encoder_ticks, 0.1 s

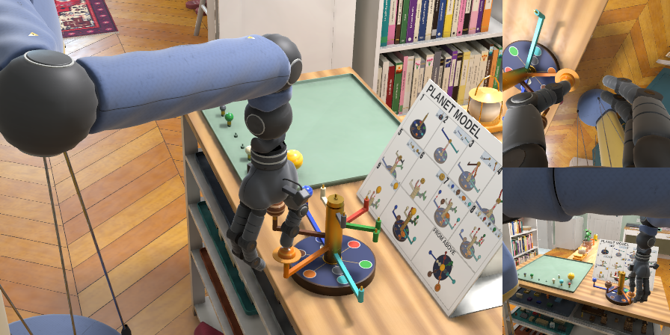R joints 115 80 -128 126 -76 -5 -77, 513 -521 144, 2 0 -100, -86 -50 -1, 55, tips 0 -39 176, 15 38 178, -15 38 178. Torso joints 769. Base. Camera 274 -1669 1047, 15 83 -53, 98 -18 -1
3357,2964,591,3478,1180,1987,1171,55,0,-39,176,15,38,178,-15,38,178,769,0,0,2048

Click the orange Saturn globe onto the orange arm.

3351,2957,586,3472,1181,1987,1172,56,0,-40,177,15,39,178,-15,39,178,768,0,0,2048
